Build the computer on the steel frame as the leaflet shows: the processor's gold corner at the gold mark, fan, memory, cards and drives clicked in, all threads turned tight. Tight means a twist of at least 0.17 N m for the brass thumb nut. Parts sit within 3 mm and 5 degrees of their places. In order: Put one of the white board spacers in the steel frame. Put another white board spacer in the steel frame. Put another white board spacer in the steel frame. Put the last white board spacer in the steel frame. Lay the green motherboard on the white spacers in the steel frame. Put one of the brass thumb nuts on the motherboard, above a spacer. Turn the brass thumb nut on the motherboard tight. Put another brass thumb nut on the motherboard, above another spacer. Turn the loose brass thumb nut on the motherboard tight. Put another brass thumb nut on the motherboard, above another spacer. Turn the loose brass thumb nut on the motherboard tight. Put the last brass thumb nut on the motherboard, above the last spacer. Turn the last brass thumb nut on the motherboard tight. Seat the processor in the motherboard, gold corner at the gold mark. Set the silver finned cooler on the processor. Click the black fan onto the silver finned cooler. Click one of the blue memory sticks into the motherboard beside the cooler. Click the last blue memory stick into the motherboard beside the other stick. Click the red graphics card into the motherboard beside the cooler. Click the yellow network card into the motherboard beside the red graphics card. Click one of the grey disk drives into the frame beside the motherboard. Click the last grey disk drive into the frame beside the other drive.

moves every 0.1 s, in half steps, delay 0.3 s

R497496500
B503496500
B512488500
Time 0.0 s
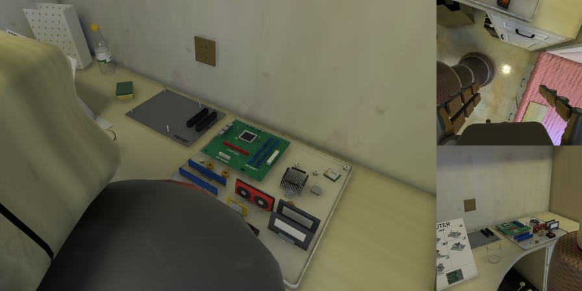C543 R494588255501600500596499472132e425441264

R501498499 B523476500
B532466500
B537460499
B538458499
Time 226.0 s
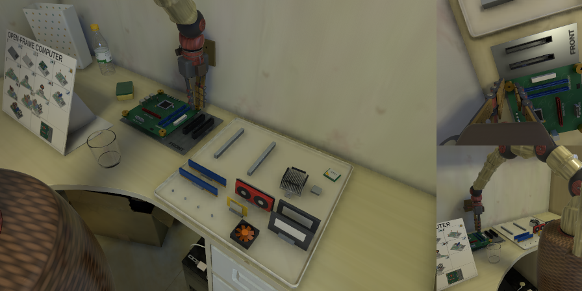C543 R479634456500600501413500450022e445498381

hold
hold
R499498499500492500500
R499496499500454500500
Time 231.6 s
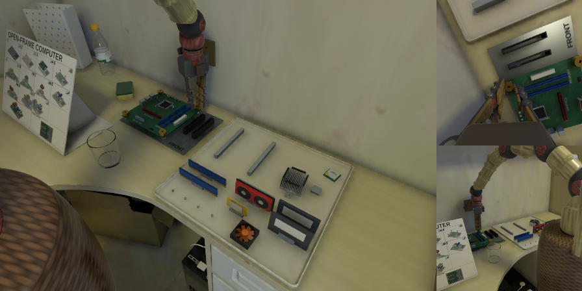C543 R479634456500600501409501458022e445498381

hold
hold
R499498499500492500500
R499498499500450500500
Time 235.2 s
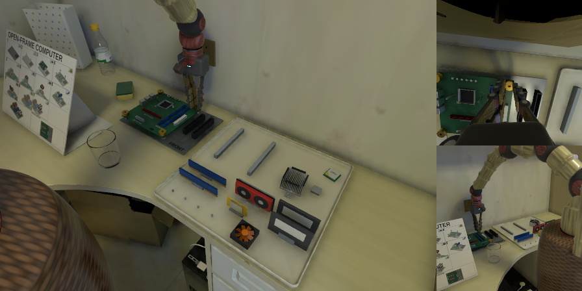C543 R479634456500600501589500455016e445498381

hold
R499496499500500500513
hold
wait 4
R500498497500492500500
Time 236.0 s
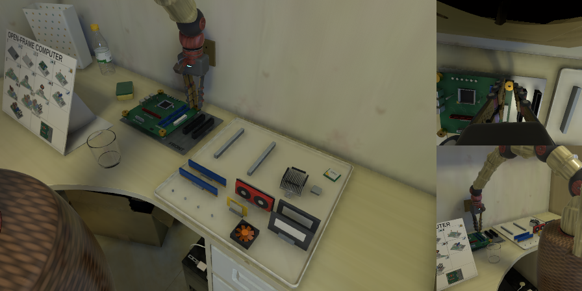C543 R479634456500600501589500455025e445498381

R500500497500456500500
R500504497501416501500
R500502500501396501500
R501498499500392500500
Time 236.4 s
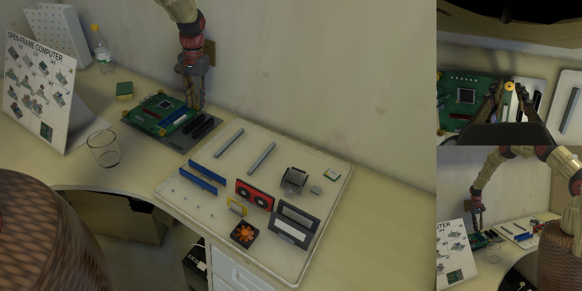C543 R479634456500600500594500466029e445498381

R500494500501392499500
R497496497501392501487
R497498497501392501500
R500498497500398500500
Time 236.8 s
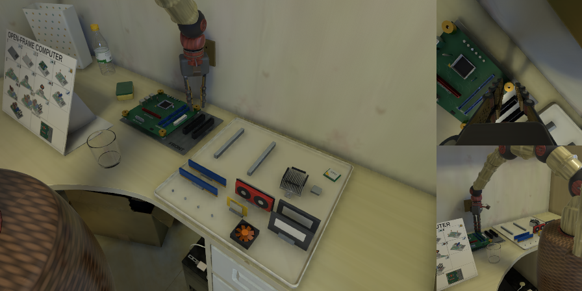C543 R479635457500600500591500541029e446499381

R501498499500434500500
R499496499500474500500
R500496497
hold
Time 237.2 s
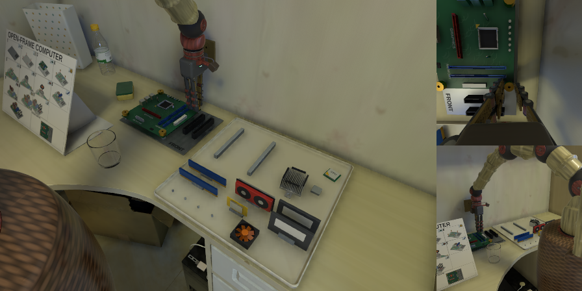C543 R479635456499600500549501587024e446499381

R500496497501502499492
hold
R501496499500500500504
hold
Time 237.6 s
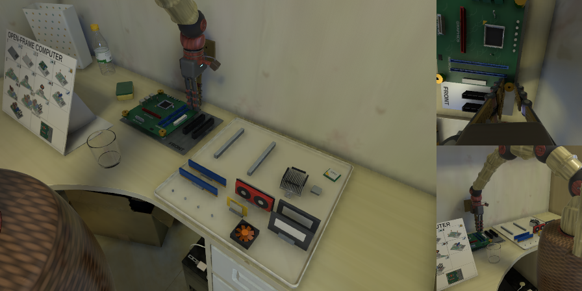C543 R479635456499600500545500589022e446499381

hold
R500496497500544500500
R500496497500586500500
R500496497500586500500
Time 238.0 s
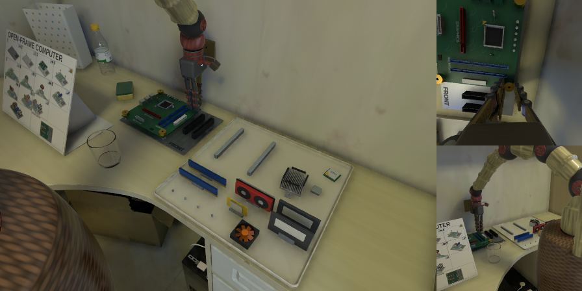C543 R479635457499600500545500589022e446499381

R500496497500566500500
R500496497500556500500
R500496497500550500500
R500496497500532500500
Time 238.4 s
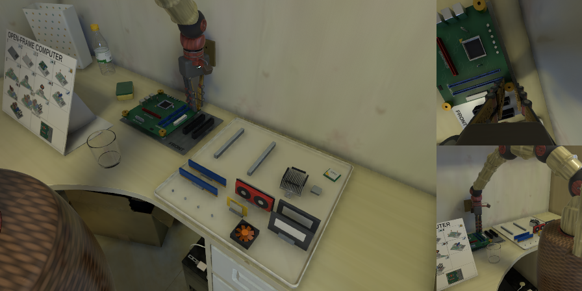C543 R479635457499600501582500557022e446499381

hold
hold
hold
R500496497499514499500
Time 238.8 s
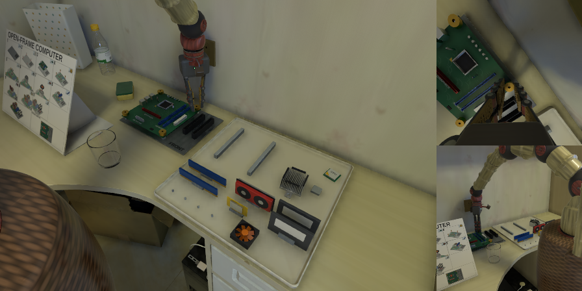C543 R479635457499600501595501531022e446499381

R500496497499532499500
R500496497500540500500
R500496497501540499500
R500496497500538500500
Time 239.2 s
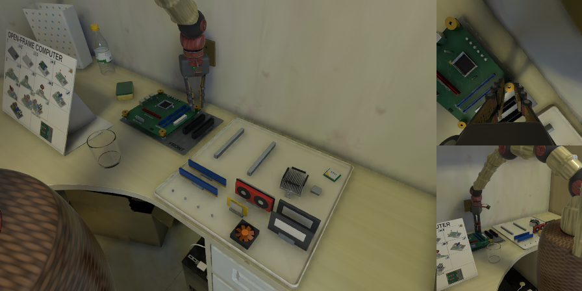C543 R479635457499600501597500524022e446499381

R500496497500538500500
R500496497500540500500
R500496497500540500500
R500496497500540500500
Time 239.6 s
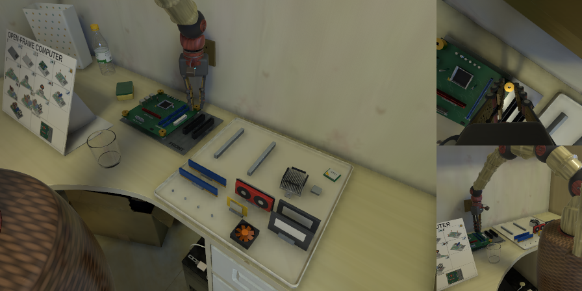C543 R479635457500600501600501492022e446499381

R500496497500540500500
R500496497499540499500
R500496497499538499500
R500496497500538500500
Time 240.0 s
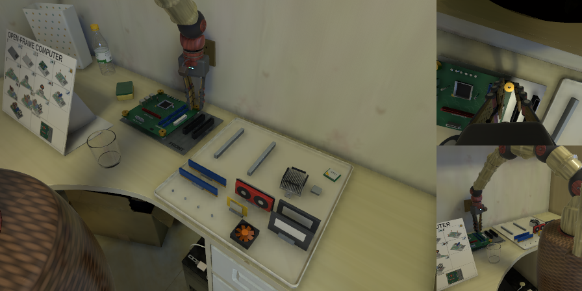C543 R479635456500600501593501463022e446499381

R500496497500538500500
R500496497500530500500
R500496497500488500500
hold
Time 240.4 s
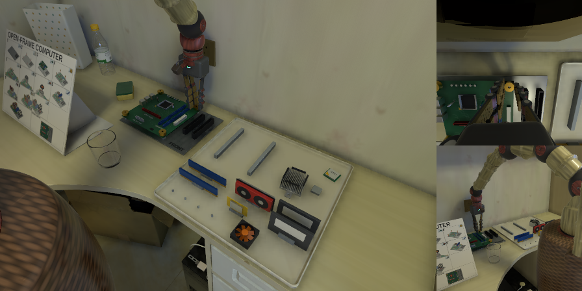C543 R479635457500600501580501439022e446499381

hold
hold
hold
R499496496500498500490
